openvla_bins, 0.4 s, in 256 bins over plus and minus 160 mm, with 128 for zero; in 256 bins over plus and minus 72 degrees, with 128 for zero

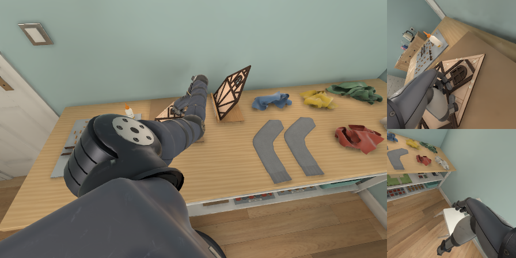R 505 400 -16, 0 64 77, 82 -44 37, 96, tips 15 -12 123, 21 106 124, 4 106 125, -13 107 122, -28 104 102. L -63 -80 893, 3 73 69, 99 -13 9, 5, tips 17 -33 106, 19 -61 108, 7 -44 70, -10 -41 62, -22 -40 57. Base. Head 55 50. Camera 654, 0 -64 -77

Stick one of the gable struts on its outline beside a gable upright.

128 128 128 128 128 128 255 128 128 128 128 128 128 128 128 128 128 128 128 128 128 128 130 131 132 128 129 127 14 128 128 128 128 128 128 127 128 130 128 128 130 128 128 129 128 128 128 128 128
